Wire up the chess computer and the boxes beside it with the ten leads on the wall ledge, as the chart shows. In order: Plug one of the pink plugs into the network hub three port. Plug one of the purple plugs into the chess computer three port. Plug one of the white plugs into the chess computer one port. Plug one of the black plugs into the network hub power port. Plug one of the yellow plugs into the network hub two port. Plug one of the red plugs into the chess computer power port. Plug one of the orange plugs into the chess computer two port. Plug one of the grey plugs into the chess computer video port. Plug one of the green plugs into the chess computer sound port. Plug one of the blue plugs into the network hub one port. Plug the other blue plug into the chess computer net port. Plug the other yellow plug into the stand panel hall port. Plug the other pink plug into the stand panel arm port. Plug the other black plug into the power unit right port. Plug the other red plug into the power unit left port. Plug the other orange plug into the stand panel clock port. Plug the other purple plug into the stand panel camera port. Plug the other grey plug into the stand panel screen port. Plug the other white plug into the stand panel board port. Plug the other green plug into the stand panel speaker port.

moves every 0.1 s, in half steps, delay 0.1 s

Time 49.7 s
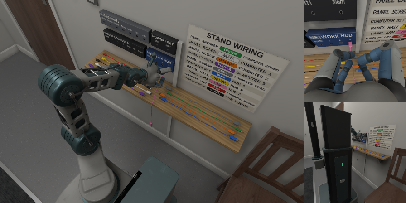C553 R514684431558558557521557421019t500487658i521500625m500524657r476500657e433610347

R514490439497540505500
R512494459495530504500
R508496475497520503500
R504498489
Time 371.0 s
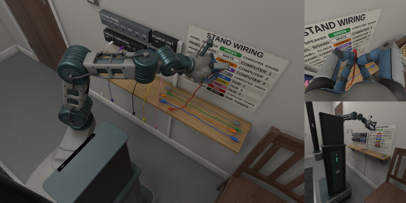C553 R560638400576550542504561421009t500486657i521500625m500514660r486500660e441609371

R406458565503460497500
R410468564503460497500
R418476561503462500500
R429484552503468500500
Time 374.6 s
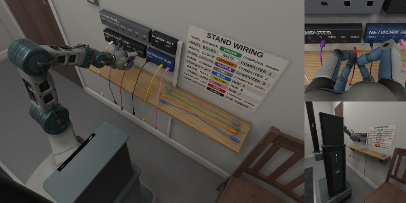C553 R474691470548560564532556424009t500486657i521500625m500514660r486500660e408609382

R518512521
R509502511
hold
hold
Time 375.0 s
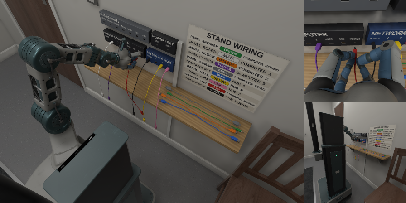C553 R476693473548560564531557424009t500486657i521500625m500514660r486500660e410610385

hold
hold
hold
hold
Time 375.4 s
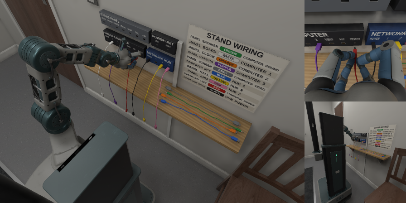C553 R476693473548560564531557424009t500486657i521500625m500514660r486500660e410610385

hold
hold
hold
hold
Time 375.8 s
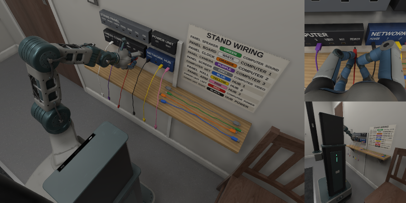C553 R476693473548560564531557424009t500486657i521500625m500514660r486500660e410610385

hold
hold
hold
hold
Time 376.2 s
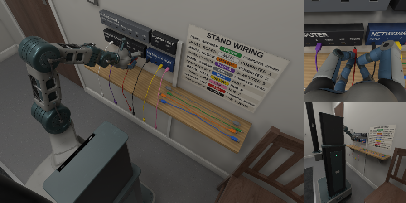C553 R476693473548560564531557424009t500486657i521500625m500514660r486500660e410610385

hold
hold
hold
R503500503
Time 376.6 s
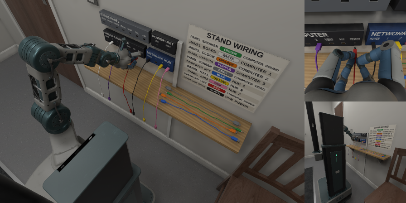C553 R476693473548560564531557424009t500486657i521500625m500514660r486500660e410610385

R505500506
R508500509497502500500
R509500511
R507500512498500501500
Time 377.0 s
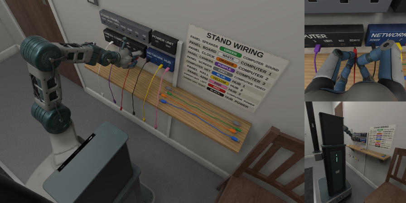C553 R478693475548561563531556423009t500486657i521500625m500514660r486500660e412611387

R509500511498500501500
R509500511498500501500
R506500510
R505500509
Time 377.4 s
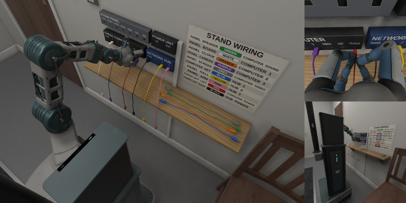C553 R479693477548562562530555422009t500486657i521500625m500514660r486500660e413611388

R505498509
R506498508
R505498506
R505498506
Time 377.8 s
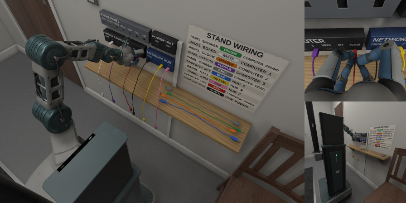C553 R480693478547562562530555422009t500486657i521500625m500514660r486500660e414612389

hold
hold
hold
hold
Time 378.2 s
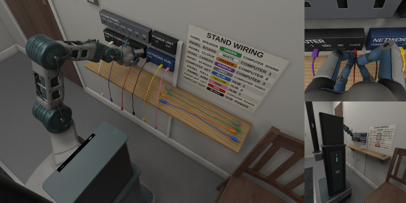C553 R480693478547562562530555422009t500486657i521500625m500514660r486500660e414612389

Rm500491495r509500495
Rm500489494r511500494
hold
Rm500489495
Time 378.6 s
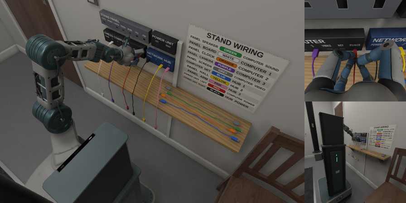C553 R480693478547562562530555422009t500486657i521500625m500514660r486500659e414612389

Rr511500495
hold
hold
hold
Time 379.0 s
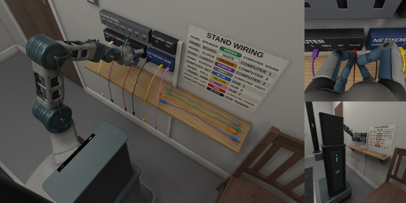C553 R480693478547562562530555422009t500486657i521500625m500514660r486500659e414612389

hold
R504500505
R505500506
R508498509
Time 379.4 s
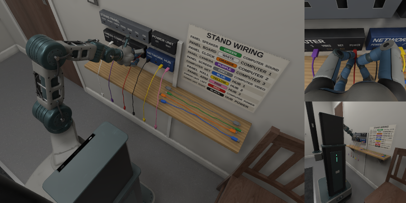C553 R480693478547562562530555422009t500486657i521500625m500514660r486500659e414612390

R510498512
R513498515
R514498517
R515496518
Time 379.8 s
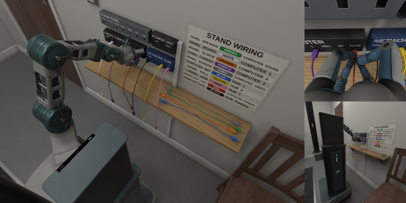C553 R480694479547563562530555422009t500486657i521500625m500514660r486500659e415612391

R517496520
R514500517
R514498520t500500501
hold
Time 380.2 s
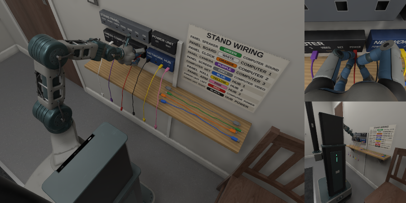C553 R481693480547563562529554421009t500486657i521500625m500514660r486500659e416612391

R513498518
R509498511
R504498505
R501498502
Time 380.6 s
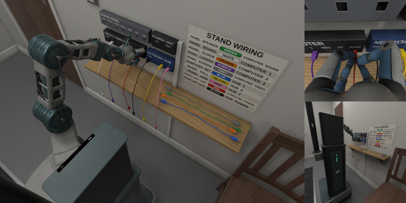C553 R481693479547563562530555422009t500486658i521500625m500514660r486500659e415612391

R500498497
Rt500501499
hold
Rt500500499
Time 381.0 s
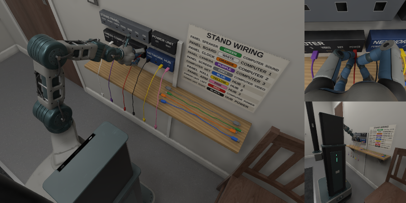C553 R481693479547562562530555422009t500487658i521500625m500514660r486500659e415612390

hold
R500500500
hold
hold
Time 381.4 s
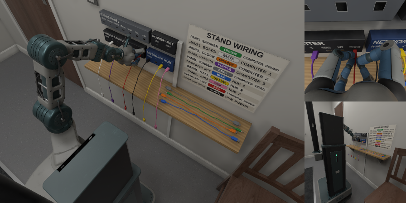C553 R481693479547562562530555422009t500486657i521500625m500514660r486500659e415612390

hold
hold
R499500498
R499500496
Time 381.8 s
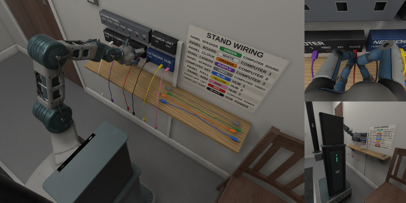C553 R481693479548562563530555422009t500486657i521500625m500514660r486500659e415612390

hold
hold
R497500497
hold
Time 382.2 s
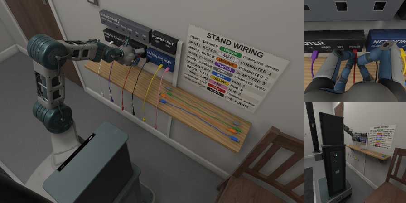C553 R481693479548562563530556422009t500486657i521500625m500514660r486500660e415612390

hold
Rm500494497r506500497
Rm500506500r494500500
hold
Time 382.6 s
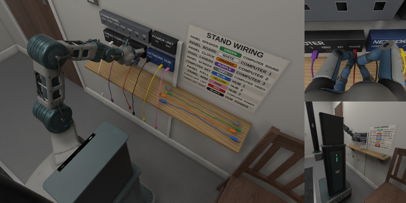C553 R481693479548562563530556423010t500486657i521500625m500515660r485500660e415612390

Rm500506500r494500500
Rm500506500r494500500
Rm500506500r494500500
Rm500506499r494500499
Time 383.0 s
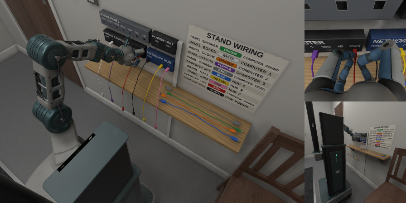C553 R481693479548562563530555422017t500486657i521500625m500522660r479500659e414612390

Rr495500499
Rm500502499r498500498
Rm500500498
hold
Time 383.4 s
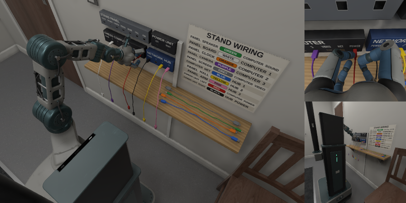C553 R481693479547562563530555422021t500486657i521500625m500526658r474500658e414612390

Rm500500499
hold
hold
hold
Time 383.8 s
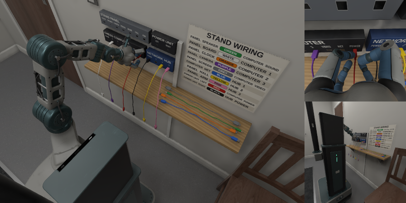C553 R481693479547562563530555422021t500486657i521500625m500526657r474500657e414612390

R497496497
R494492490
R484484477
R478476464
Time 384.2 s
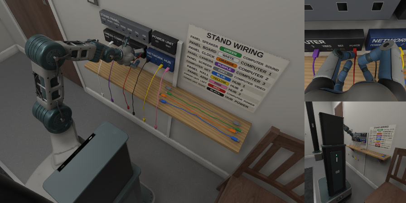C553 R480692477548562563530555422021t500486657i521500625m500526657r474500657e414611389

R481466446500502500500
R491460430500504500500
R509458414502508499500
R528460406502510499500
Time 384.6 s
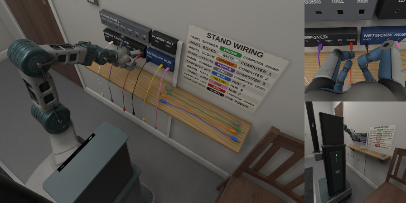C553 R476684464549561562529556422021t500486657i521500625m500526657r474500657e406608378

R554468405500516500500
R575476409500522500500
R587484414500528500500
R593490417498532501500
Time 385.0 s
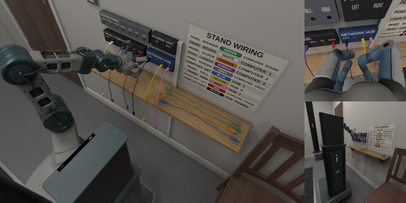C553 R491677442559560554516557419021t500486657i521500625m500526657r474500657e400607370

R594492419498536501500
R597492419498536501500
R596494422498536501500
R598498424498538501500
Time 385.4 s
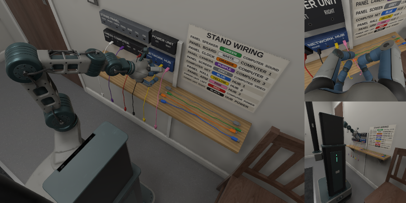C553 R512676424570562537494556417021t500486657i521500625m500526657r474500657e406607373

R600506429499540498500
R602514435499540498500
R605524441500542500500
R606530446500546500500
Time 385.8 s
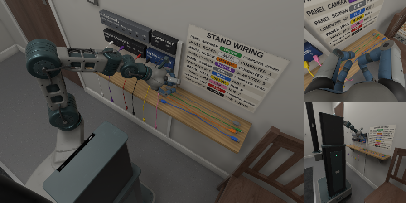C553 R531678411576562518473555421021t500486657i521500625m500526657r474500657e417608376

R607534450499548498500
R608536451500548497500
R607536450500546497500
R607538450499546498500
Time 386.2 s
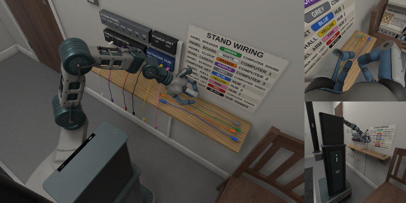C553 R557686397577562487445555438021t500486657i521500625m500526657r474500657e445615387

R599542456499542498500
R591550466499538498500
R578558474500532497500
R568566485500524497500
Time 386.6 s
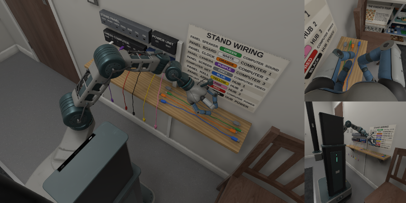C553 R576697387570562466429555456021t500486657i521500625m500526657r474500657e469629394

R557572494499518498500
R548574499499516498500
R540568501499512498500
R534558500499510498500
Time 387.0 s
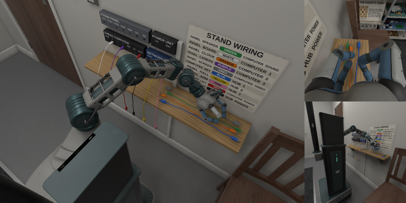C553 R587712386565562457424555465021t500486657i521500625m500526657r474500657e484644399

R526540499502508499500
R516526500
R507510502
R501504502499500498500
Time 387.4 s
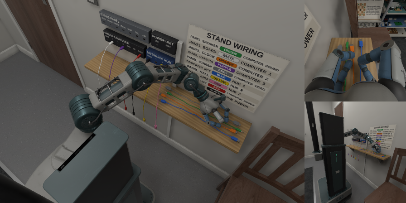C553 R591718385564562454423556468021t500486657i521500625m500526657r474500657e489651400

hold
hold
hold
hold
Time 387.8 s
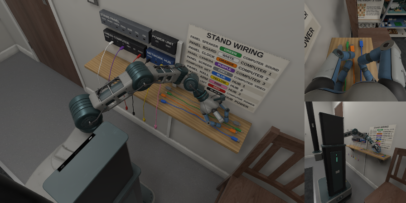C553 R591718386564561454424556468021t500486657i521500625m500526657r474500657e489652400

hold
hold
hold
hold
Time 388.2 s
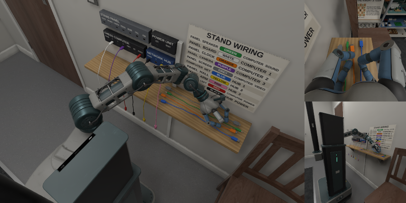C553 R591718386564561454424556468021t500486657i521500625m500526657r474500657e489652400

hold
hold
hold
hold
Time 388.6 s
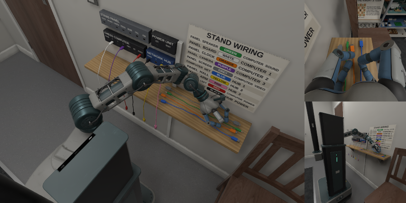C553 R591718386564561454424556468021t500486657i521500625m500526657r474500657e489652400

hold
hold
hold
hold
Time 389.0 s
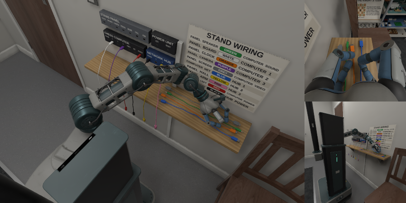C553 R591718386564561454424556468021t500486657i521500625m500526657r474500657e489652400

hold
hold
hold
hold
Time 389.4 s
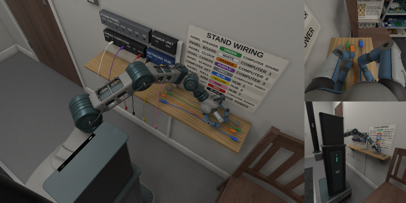C553 R591718386564561454424556468021t500486657i521500625m500526657r474500657e489652400

hold
hold
hold
hold
